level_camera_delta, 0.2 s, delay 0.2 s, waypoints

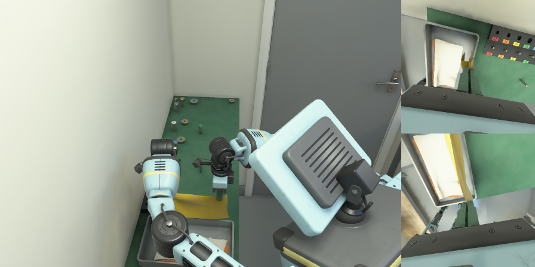R 64 945 876, -1 100 -2, 10 2 100, 2. L -127 946 891, 0 100 0, 11 0 99, 3. Base. Camera 1148, 0 60 80, 100 0 0

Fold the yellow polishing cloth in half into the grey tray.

R501509514500500500502 L501509513500500500502 B500500500
